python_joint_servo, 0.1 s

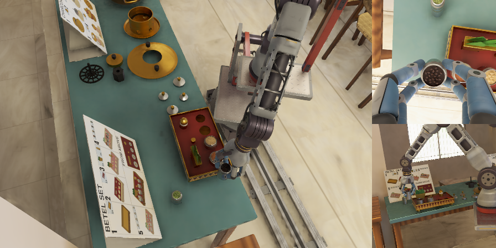R joints 11 28 106 -18 36 148, 856 -151 141, 16 -21 -96, -82 -58 -1, 28, tips 19 -22 146, 18 22 146, -18 21 146, -18 -21 146. Torso joints 380. Base. Camera 1305 -248 1105, -53 -6 -84, -17 99 3
arm.servo_j([0.185, 0.488, 1.853, -0.313, 0.622, 2.579])
arm.gripper.move(0.028)
arm.move_thumb(0.019, -0.022, 0.146)
arm.move_index(0.018, 0.022, 0.146)
arm.move_middle(-0.018, 0.021, 0.146)
arm.move_ring(-0.018, -0.021, 0.146)
torso.move(0.380)
base.move(0.000, 0.000, 0.000)

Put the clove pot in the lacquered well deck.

arm.servo_j([0.226, 0.391, 1.999, -0.335, 0.580, 2.605])
arm.gripper.move(0.013)
arm.move_thumb(0.018, -0.013, 0.143)
arm.move_index(0.018, 0.007, 0.142)
arm.move_middle(-0.018, 0.008, 0.142)
arm.move_ring(-0.018, -0.007, 0.141)
